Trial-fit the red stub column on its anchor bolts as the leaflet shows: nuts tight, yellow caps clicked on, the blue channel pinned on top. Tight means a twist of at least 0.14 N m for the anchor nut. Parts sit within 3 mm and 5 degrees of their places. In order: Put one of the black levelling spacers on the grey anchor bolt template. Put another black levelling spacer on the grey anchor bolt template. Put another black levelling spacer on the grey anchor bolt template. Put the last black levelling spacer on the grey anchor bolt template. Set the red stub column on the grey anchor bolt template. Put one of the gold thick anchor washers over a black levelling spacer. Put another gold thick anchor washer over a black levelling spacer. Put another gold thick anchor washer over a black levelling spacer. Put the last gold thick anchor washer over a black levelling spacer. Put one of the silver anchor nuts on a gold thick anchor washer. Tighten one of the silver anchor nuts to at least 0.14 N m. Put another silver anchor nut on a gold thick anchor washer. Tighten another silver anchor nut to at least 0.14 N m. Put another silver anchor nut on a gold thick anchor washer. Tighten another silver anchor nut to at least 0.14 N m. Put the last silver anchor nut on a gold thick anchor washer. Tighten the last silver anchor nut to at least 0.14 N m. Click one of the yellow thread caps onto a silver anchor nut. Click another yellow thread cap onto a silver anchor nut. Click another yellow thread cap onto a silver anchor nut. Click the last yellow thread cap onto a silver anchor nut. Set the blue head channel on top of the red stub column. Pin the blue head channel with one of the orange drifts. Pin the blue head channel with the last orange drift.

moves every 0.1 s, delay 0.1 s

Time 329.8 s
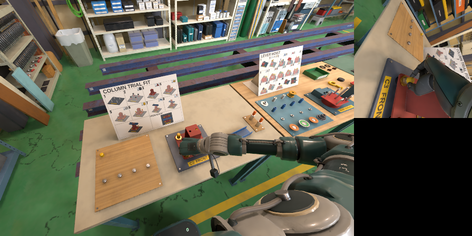C549 R510655328496592539400496499005t514532624i516559625m507545563r490543556l478542551e607578287 E480549

R500508499500500500500
hold
hold
R499504500
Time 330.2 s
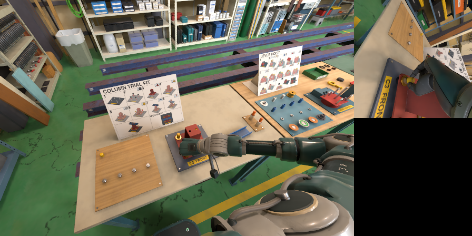C549 R510655329496592540400496499005t514532624i516559625m507545563r490543556l478542551e607579287 E480549

R499501500
R499498500
R499496499
hold
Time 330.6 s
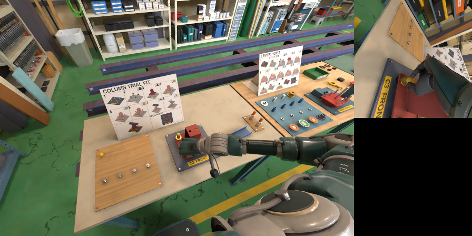C549 R510655328496592539400496499005t515532624i516559625m507545563r490543556l478542551e607578287 E480549

hold
Rt504525490i504477490
Rt501509498i501492498
Rt500499500i500501500
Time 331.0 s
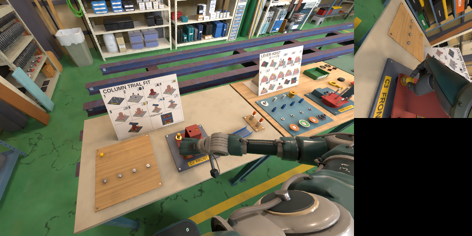C549 R510654328496592539400496499005t515532624i516559625m507545563r490543556l478542551e607578287 E480549

Ri500501500
R499498499t500499499i500502499
Rt500499499
Rt500496500i500506500m500500502r500499501l500499501
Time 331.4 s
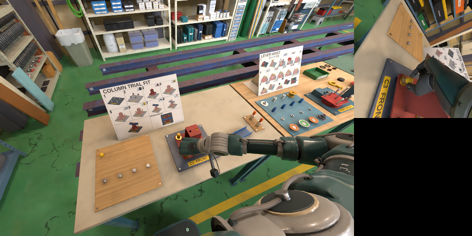C549 R510654328496592539400496499009t516529624i516561625m507545563r490543556l478542551e607578287 E480549

Rt499492500i499509500r500498504l501498503
Rt499494500m500499507l501498505
Rt500497500i499504500m499498508r501498504l500499503
Rm499499507r500499505l500500502
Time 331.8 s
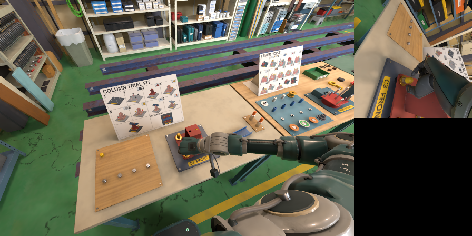C549 R510654328496592539400496499019t515522624i515569625m507544566r490541560l479540554e607578287 E480549

Rm500500504l500500502
Rt500501500r500501503
Rm500501502r500500502l501500502
hold
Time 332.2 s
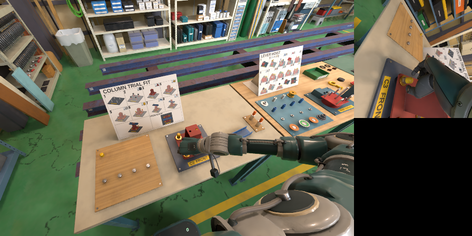C549 R510654328496592539400496499019t515523624i515571625m507543573r490540565l478539557e607578287 E480549

R499497498r500500501l500500502
R494483499l500500502
R486469499499501500500
R469473500496504500500
R454484501494506500500e472530524
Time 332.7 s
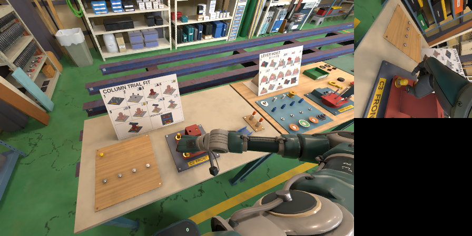C549 R507647328496592538400496500019t515523624i515571625m506544574r490540566l478539560e607576288 E480549

R446492501493507500500
R445496501493508500500
R446498501493509500500
R446499501492509501500
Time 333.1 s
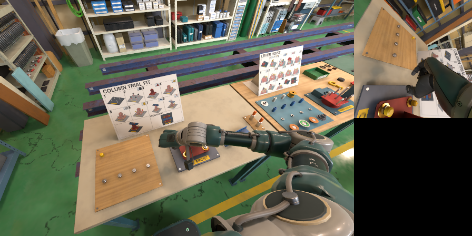C549 R486643329500596529401497511019t515523624i515571625m506544574r490540566l478539560e591592299 E480549

R446500501491509501500
R446501501491510502500
R447502501491511502500
R447503501491511503500
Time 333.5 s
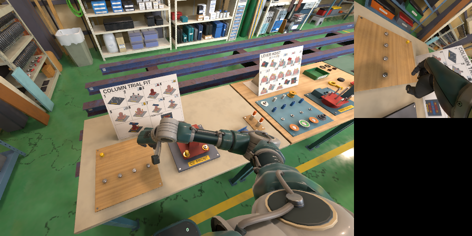C549 R463643329502599515403498525019t515523624i515571625m506544574r490540566l478539560e567605307 E480549

R447503502491510503500
R448504502491510503500
R448505501492510504500
R448506501493510504500e452503497
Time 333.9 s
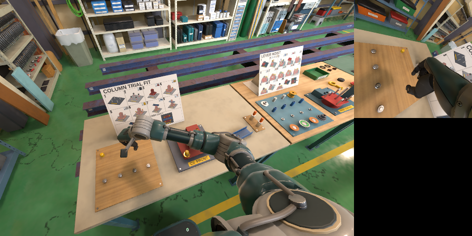C549 R440645330499600500408499540019t515523624i515571625m506544574r490540566l478539560e544611308 E480549

R448508501493509504500e452501496
R448509501494509504500e452500493
R448511502495508504500e452498490
R450514501495507504500e454494489
